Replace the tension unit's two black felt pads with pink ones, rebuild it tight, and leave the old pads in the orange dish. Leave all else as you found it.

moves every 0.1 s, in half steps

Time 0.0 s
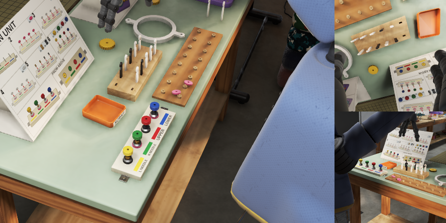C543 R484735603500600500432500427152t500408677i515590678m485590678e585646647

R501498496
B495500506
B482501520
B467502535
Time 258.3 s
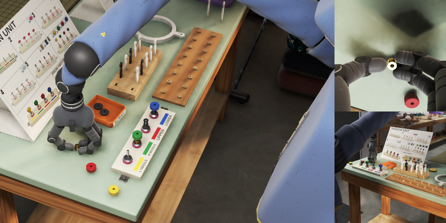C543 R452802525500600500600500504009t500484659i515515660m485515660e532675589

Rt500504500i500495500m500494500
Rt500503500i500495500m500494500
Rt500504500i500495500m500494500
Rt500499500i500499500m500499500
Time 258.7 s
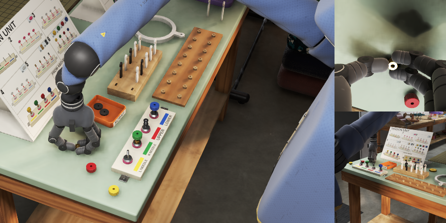C543 R452802525500600500600500504001t500487659i515511661m485509661e532675589

Rt500501499i500499499m500500499
Rt500502498i500498498m500500499
hold
Rt500503498i500497498m500498499
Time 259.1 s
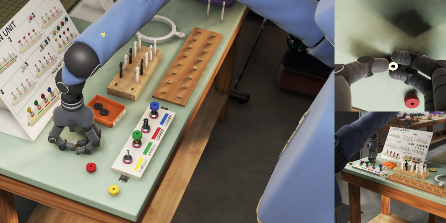C543 R452802525500600500600500504000t500487658i515511660m485509660e532675589

Ri500497499
Rt500502499
R501496498
R501484498
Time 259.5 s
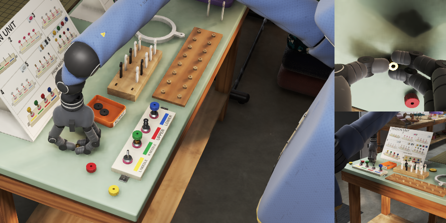C543 R452802525500600500600500504000t500487658i515511660m485508659e532675589

R503472499
R503466499e508480496
R500466500e506480494
R500464500e506482494
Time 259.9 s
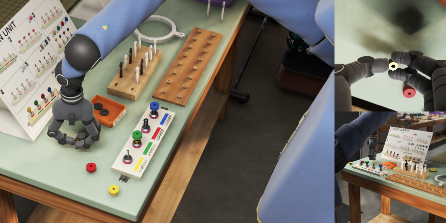C543 R452795525500600500600500504000t500487658i515511660m485508659e534671589

R501464498
R506460496
R510454495
R521452488
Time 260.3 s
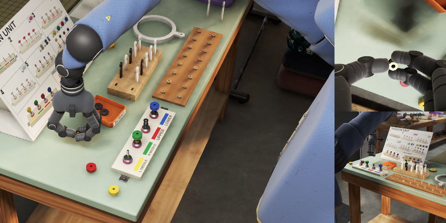C543 R453787524500600500600500504000t500487658i515511660m485508659e536666589

R534454482500502500500
R554458475
R569462467
R582468461e522474514
